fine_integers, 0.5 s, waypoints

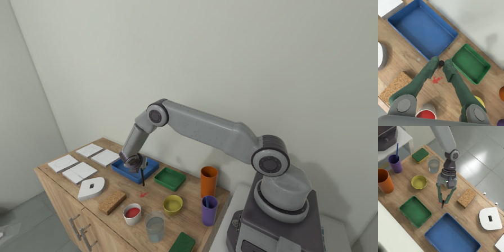R 572 -29 149, 39 -53 -76, -85 -53 -7, 10. Camera 48 381 659, 47 -77 -43, -85 -52 0
57244,-2904,14897,23470,-13450,9195,1031

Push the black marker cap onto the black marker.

55612,-879,13189,21630,-20018,4271,0
